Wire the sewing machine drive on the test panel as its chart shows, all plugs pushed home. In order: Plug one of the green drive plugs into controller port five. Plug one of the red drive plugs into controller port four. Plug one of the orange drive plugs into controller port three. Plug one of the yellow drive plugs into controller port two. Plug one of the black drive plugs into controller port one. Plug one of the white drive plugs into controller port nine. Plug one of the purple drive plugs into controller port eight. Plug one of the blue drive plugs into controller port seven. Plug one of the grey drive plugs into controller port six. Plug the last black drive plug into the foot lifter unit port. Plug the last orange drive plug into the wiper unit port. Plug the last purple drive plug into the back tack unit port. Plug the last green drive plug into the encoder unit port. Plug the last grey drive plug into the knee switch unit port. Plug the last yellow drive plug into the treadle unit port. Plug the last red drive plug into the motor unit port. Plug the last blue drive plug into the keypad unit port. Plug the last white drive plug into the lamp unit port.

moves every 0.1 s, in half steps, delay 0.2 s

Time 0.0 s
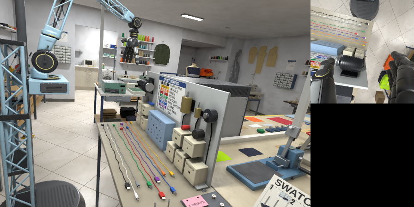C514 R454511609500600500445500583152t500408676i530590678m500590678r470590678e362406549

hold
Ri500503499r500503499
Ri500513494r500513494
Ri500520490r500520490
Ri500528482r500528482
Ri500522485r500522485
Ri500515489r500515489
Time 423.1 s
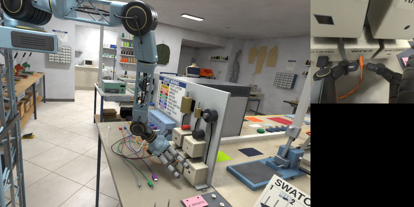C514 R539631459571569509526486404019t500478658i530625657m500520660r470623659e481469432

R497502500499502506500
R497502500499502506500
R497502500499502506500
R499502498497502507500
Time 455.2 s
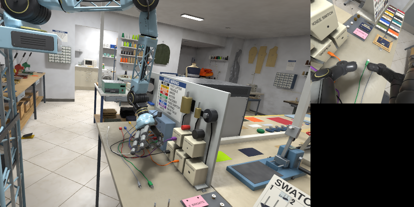C514 R512608445543574448435485426025t500475658i530625657m500523660r470623658e482442465

R489558474497540500500
R488570469497538500500
R486578473497532500500
R488574476498526501500
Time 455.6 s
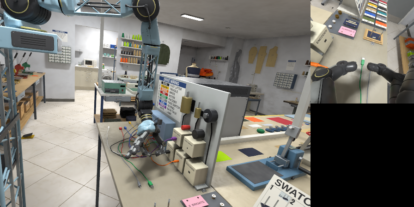C514 R510616439527572436417483447025t500475658i530625657m500523660r470623658e483453464

R490558485498518501500
R493538490500512500500
R497518495
R498506497500502500500
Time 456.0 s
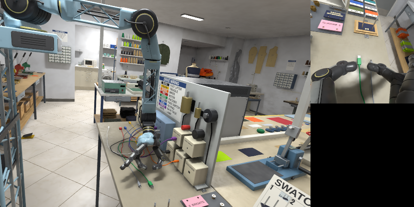C514 R508631434513571431408482465025t500475658i530625657m500523660r470623658e484469461

hold
hold
R505512497
R507526493500502500500
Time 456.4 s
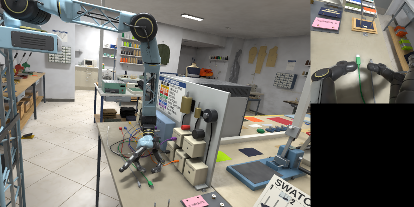C514 R507633434511571430407482467025t500475658i530625657m500523660r470623658e484472460

R506538488
R506540491
R504534495
R502526499
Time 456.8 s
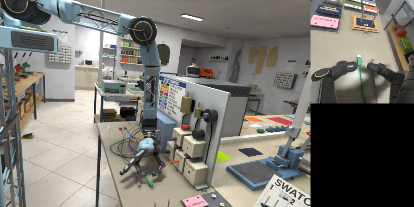C514 R508638432510571430407482468025t500475658i530625657m500523660r470623658e483476460

R502514499
hold
hold
hold
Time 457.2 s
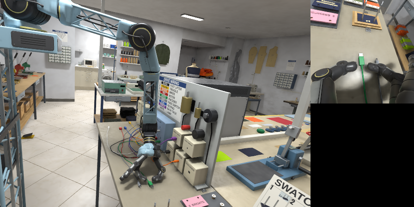C514 R509643432510571430407482468025t500475658i530625657m500523660r470623658e483482460

R498500501t500504500m500497500
Rt500505500m500495500
Rt500505500
Rt500504500m500495500
Rt500503500m500495500
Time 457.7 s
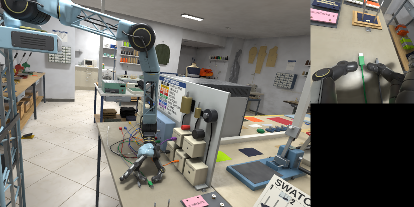C514 R509643432511571430407482468021t500477658i530625657m500521660r470623658e483482460

Rt500503500m500495500
Rt500503500m500495500
Rt500504500m500495500
Rt500504500m500495500
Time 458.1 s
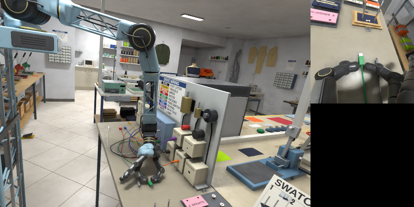C514 R509643432511571430407482468011t500481658i530625657m500515660r470623658e483482460

Rt500505497i500498503m500490494r500499500
R500494500t500511492i500495504m500479485r500496503
R500486500t500517488i500493506m500471477r500493506
R500474500i500492506m500472479r500493505
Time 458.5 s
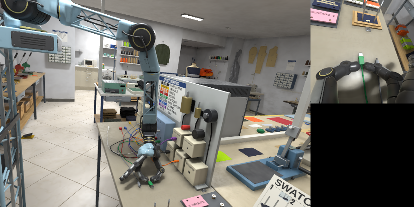C514 R509643432511571430407482468008t500483659i530624657m500513662r470623659e483482460

R500466500t500519487i500492506m500470478r500494504
R500460500i500492506r500495504
R500462500t500520487i500492505r500492505
R500470500i500492505m500471479r500492505
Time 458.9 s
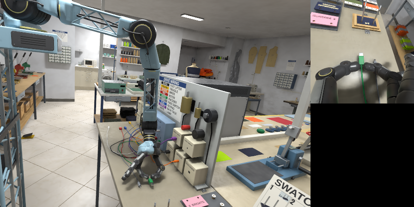C514 R509639432511571430407482468007t500482659i530616664m500513661r470612667e483477460

R500480500i500492505r500495503
R499490498i500492505r500496502
Ri500492504r500496502
Ri500491504
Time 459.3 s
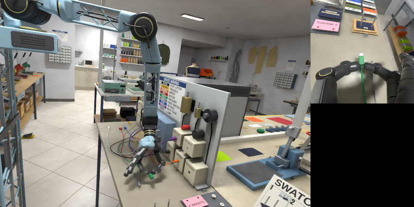C514 R509633432511571430407482468007t500482659i530607670m500513661r470605672e484471459

Ri500493504r500496502
hold
R501498502500498500500
R504496502500492500500r500497501
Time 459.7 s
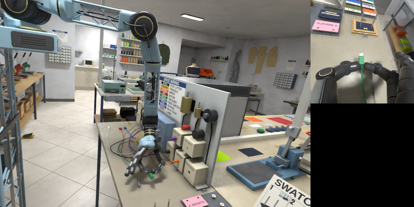C514 R509632432511571430407482468007t500482659i530597675m500513661r470601674e484471459

R509492503502484499500
R514490502500474497500
R518488505500468497500r500498501
R519486506500462497500
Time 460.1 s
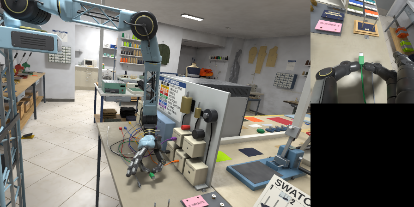C514 R510631432514571431409483463007t500482659i530595677m500513661r470597675e484470460

R522484507503460498500
R519484503503460498500
R519486503503460498500
R520488501502460496500
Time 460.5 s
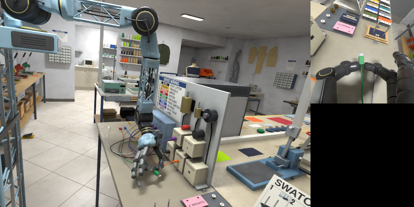C514 R514629433532571437420484441007t500482659i530595677m500513661r470595676e484465464

R522492500502460496500
R518498495503460498500
R517500493503460498500
R516502491503460498500
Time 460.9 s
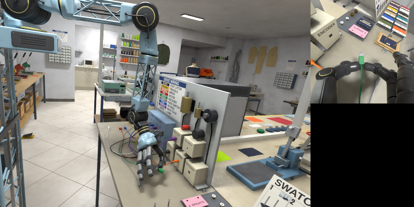C514 R519626434549571450439487422007t500482659i530595677m500513661r470595676e484462463

R516504491503458498500
R517504493503458498500
R518504490503460498500
R518504490503460498500
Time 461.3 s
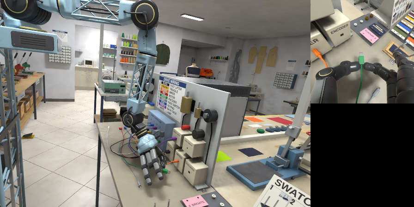C514 R522627433561572467463488408007t500482659i530595677m500513661r470595676e484462456

R518504490504458499500
R518504490504458499500
R520504491504460499500
R521504492504460499500
